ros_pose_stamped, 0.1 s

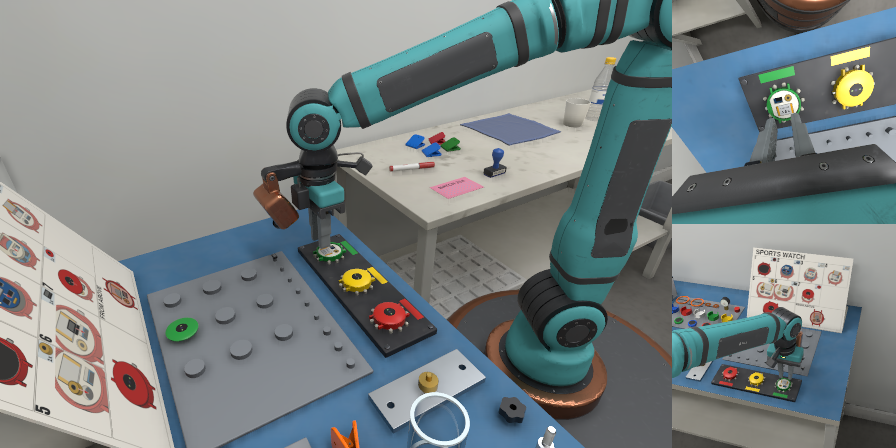R 550 -127 855, 0 1 -100, -20 98 1, 21. Camera 707 527 1302, -23 -82 -53, -96 29 -3
pose: {position: {x: 0.5502, y: -0.1269, z: 0.8551}, orientation: {x: -0.099, y: 0.995, z: 0.004, w: 0.002}}
gripper: {position: 0.0209}

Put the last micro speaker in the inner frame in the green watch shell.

pose: {position: {x: 0.6118, y: -0.1436, z: 0.8546}, orientation: {x: -0.099, y: 0.995, z: 0.000, w: 0.002}}
